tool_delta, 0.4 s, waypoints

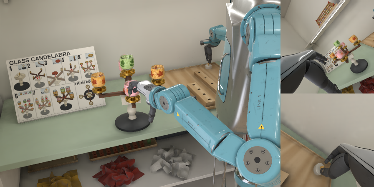R 344 707 1831, 0 100 0, -10 0 100, 9, tips 15 30 124, 15 64 126, 6 43 74. L -34 509 961, -30 83 48, 44 56 -70, 96, tips 15 12 123, 21 -106 124, 4 -106 125. Base. Camera 763, -3 44 90, 100 8 0

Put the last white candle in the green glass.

R500500510500500500491t501505500i501492500m500500500 L500500500 B500500500
